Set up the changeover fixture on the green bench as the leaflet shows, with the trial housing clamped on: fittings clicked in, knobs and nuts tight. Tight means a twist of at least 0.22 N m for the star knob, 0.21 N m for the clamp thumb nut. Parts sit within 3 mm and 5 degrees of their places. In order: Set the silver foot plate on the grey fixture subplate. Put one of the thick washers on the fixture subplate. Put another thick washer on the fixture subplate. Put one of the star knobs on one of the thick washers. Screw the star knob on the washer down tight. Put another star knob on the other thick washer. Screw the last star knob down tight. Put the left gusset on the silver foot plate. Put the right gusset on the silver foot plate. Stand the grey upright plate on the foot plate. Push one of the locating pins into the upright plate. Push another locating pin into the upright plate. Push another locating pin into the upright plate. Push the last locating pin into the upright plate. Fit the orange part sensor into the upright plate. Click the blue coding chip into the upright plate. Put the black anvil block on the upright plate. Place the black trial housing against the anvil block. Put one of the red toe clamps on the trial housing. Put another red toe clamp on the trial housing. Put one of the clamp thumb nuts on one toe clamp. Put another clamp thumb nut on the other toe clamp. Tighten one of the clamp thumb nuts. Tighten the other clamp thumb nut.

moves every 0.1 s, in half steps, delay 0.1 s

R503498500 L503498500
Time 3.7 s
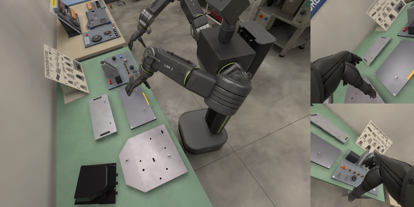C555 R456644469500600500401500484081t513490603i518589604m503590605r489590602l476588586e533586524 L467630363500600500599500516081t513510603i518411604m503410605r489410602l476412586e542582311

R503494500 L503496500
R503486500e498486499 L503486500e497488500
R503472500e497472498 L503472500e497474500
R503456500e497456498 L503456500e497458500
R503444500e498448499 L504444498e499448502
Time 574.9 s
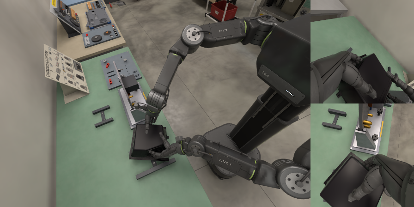C555 R473665328474572435489565576081t512489603i517588604m503590605r490590602l476588586e531590393 L484666308432529567552454572081t513511603i518412605m503410605r489410603l477413586e595635266

hold
hold
Rm499489501 Li499512502
hold
hold
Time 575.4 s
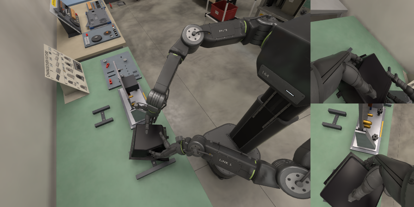C555 R473665328474572435489565576081t512489603i518588604m503590605r490590602l476588586e531590393 L484666308432529567552454572081t513511603i518413605m503410605r489410603l477413586e595635266

Rm499489501
hold
hold
hold
hold
Lm500508501
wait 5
R512498486491500496500 L506490512497506498500
R517498483483502493500 L510484507490508493500
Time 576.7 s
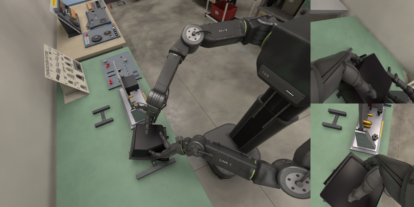C555 R473665328474572435489565576081t512489603i518588605m503590605r490590602l476588586e531590393 L484666308432529567552454572081t513511603i517413604m503411605r489410603l477413586e595635266

R523496477476504488500 L515478503483510490500i500512503
R529496474470504486500m499488501 L518474503478510487500
R531494470467504484500 L520472502474510484500
R532494469464504485500 L520470502474510484500
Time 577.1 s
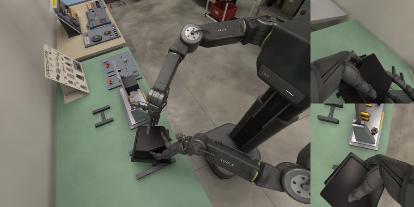C555 R476665326477566429496573569081t512489603i518588604m503590605r490590602l476588586e530591396 L486663306435541564550460576081t513511603i518411604m503409605r489410603l477413586e594631263

R530494468464504485500 L520472502474510484500
R530494468464504485500m499487502 L520472502474510484500m500510502e483454490
R530494468466504483500 L520474502474510481500r500501500
R530492468463504483500 L520474502474512481500m500511502
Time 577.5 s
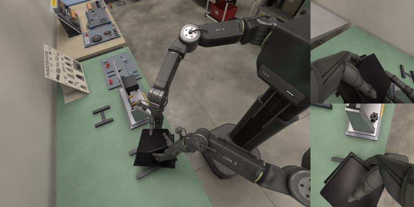C555 R480664322480555419504583555081t512489603i518589604m503591605r490591602l476588586e530594401 L489659303441557557549468581081t513511603i518410604m504408605r489409602l477413586e593625260

R532492469463504483500r499499501 L520476502474512481500
R530492468464504485500m499485502 L522476503474510481500m500512502r500501500
R532490466464504485500 L522478503474510481500i499514503
R532490466464506485500 L522478503474510481500m499513503r500502500
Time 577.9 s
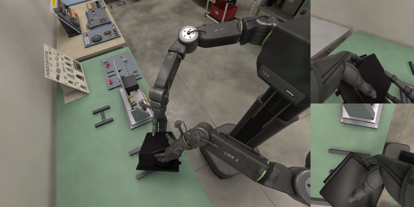C555 R485664319482542411514590541081t512489603i518590604m503591605r489591602l476588586e530598405 L493655301449571548549478585081t513511603i518411604m504408605r489409602l477413586e591617258

R530490468464506485500 L522478501474510481500
R530490468464506485500m499484502 L522480501474510481500m499514502
R529488469463506486500 L523482502476510483500e484462506
R531490470463508486500 L524482505476512483500e484454506
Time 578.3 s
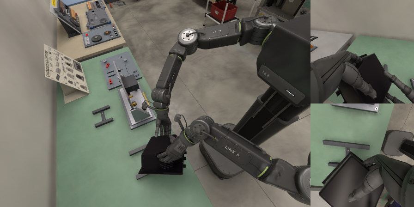C555 R489664315483529406523594524081t512489603i518589604m503591605r489591602l476588586e531603409 L496651299457583536550488586081t513511603i518412604m503409605r489411602l477413586e588611258

R533490474464512489500m500484502 L524484507474514484500m500514502r500499500e484444506
R533490477464514492500m500483502r500498500 L526486509474516489500e488444504
R533490482463518496500m499483502 L529490511474520491500e492446501
R533492484467520498500 L530494514475522494500e494450501
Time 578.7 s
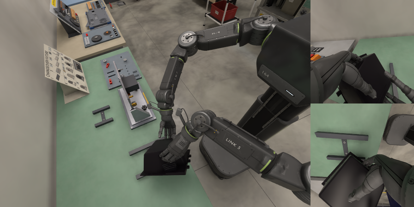C555 R494664312478513403530595506081t512489603i518588604m504590605r489590602l476588586e532608413 L499647298464590524555499584081t513511603i518413604m504410605r489410602l477413586e586602258

R533492489467522501500i498487503 L530498516478524497500e500460497
R533490492470524504500 L529502518480524498500
R531490495471524506500r501499501 L529504521482526502500m499513501
R532488496474526509500r501500500e483422466 L530506524483528503500
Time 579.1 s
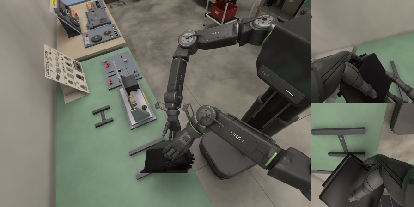C555 R499665312466499406529595488081t512489603i518587605m504589605r489589602l476588586e533610417 L503645299467593515564511576081t513511603i518413605m504411606r489410602l477413586e586595258

R532488500476526510500e481420450 L529508525485530504500
R525488506477530511500e488444455 L529510525487530505500
R521492508477530511500e496486478 L529512525487530505500
R520490507479530512500r499500500e501520491 L529512525487528505500m500512501
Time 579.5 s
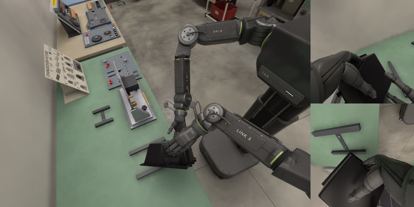C555 R503665313454486412522594474081t512489603i518588605m504590605r490590602l476588586e531599411 L506645302464593510574522563081t513511603i517413605m503411605r489410602l477413586e588594256

R523492506479530512500m499485501e504542501 L529514528485528504500
R521492508479530512500e507554507 L529514528485528504500
R521492508476530513500e510564510 L529514525485530504500
R523492506476530513500e513568509 L528514522485530504500
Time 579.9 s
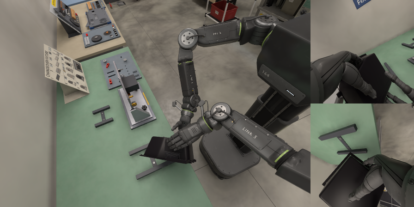C555 R507666315442475423511592462081t512489603i518588605m504590605r489590602l476588586e531603411 L510644306460591506581533548081t513511603i518413605m503411605r489410602l477413586e589592255

R521492505476530513500e516572509 L528512522485528504500
R521492505478530514500e516566502 L530512524485528504500
R521492508478528514500 L530512524485528504500m500511502
R521490508478528514500 L528512522485528504500
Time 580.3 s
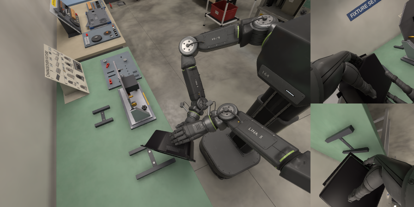C555 R511666317432464436499588453081t512489603i518588605m504590605r489590602l476588586e533614412 L513644310455589504586541531081t513511603i518413605m503411605r489410602l477413586e590592253

R523492506476528513500 L528514520485528504500
R521492505476530513500e523562482 L528514520485528504500
R521492505476530513500e529568486 L528514520483528503500
R523492506478528514500e534572490 L528514520483528503500m499510501
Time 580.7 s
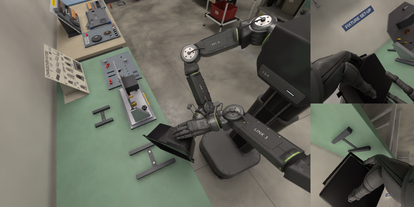C555 R514667319426454451486582445081t512489603i518588605m504590605r489590602l476588586e536623410 L517644313451587503586549513081t513511603i518413605m504411605r489410602l477413586e592592251

R520492507479524512500e533564492 L526514519486524502500
R514494508483520510500e529552491 L522514513487520501500
R509492504488514506500e519532494 L516514509
Rm498484501 L509514504495506497500
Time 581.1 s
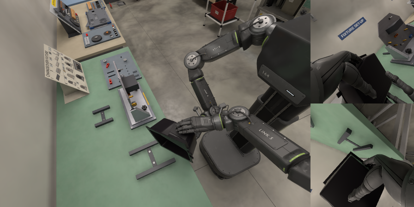C555 R517667320423447466474576441081t512489603i518588604m503590605r489590602l476588586e541634409 L520644316447585502585553497081t513511603i518413604m503410605r489410602l477413586e593592250

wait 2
Rm499484501
hold
Lm500511502
Ri500487503
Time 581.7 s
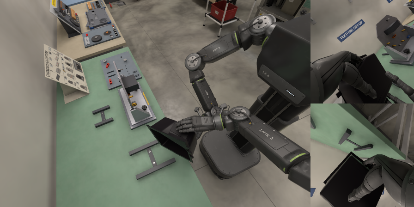C555 R518667321422446468472575440081t512489603i517588604m503590605r489590602l476588586e543636409 L520644316446584502584554495081t513511603i518413604m503410605r489410602l477413586e593591250

hold
hold
hold
Rm499484501
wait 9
Ri498487502 Li499512503
Rm499483502
hold
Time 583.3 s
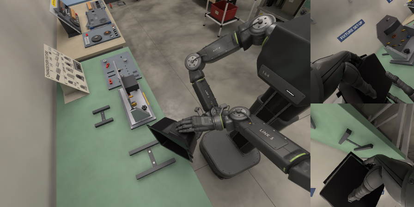C555 R518667321422446468472575440081t512489603i518588604m503590605r489590602l476588586e543636409 L520644316446584502584554495081t513511603i518412604m503410605r489410602l477413586e593591250

Ri499488503
Lm499511501
hold
hold
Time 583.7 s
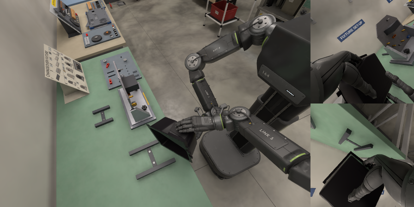C555 R518667320422446468472575440081t512489603i517588604m503590605r489590602l476588586e543636409 L520644316446584502584554495081t513511603i518412604m503410605r489410602l477413586e593591250

Lm500512501
hold
hold
hold
Rm499483501
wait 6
Lm500512502
hold
hold
hold
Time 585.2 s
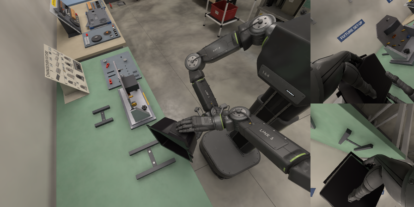C555 R518667321422446468472575440081t512489603i518588604m503590605r489590602l476588586e543636409 L520644316446584502584554495081t513511603i518412604m503410605r489410602l477413586e593591250

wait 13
B500500499
Lm500513501 B501498493
Rm500483502 B502494481
B504490466
B505487453
